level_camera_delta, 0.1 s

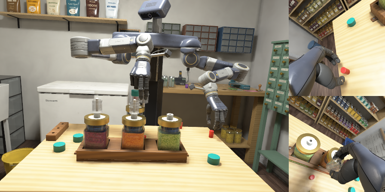R 5 150 769, 0 100 1, -10 1 -100, 28, tips 16 24 124, 24 67 125, 7 67 125, -11 43 56, -22 42 51. L 344 303 900, -1 100 0, -29 -1 96, 40, tips 15 -19 124, 23 -74 126, 6 -75 125, -10 -40 66, -21 -39 59. Base. Camera 1187, 1 19 98, 100 -5 0

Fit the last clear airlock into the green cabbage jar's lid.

R544490472499484500485t503530490i498486496m499485494r500500500l501499501 L500500500500500500501t500500500i500500500m500500500r500500500l500500500
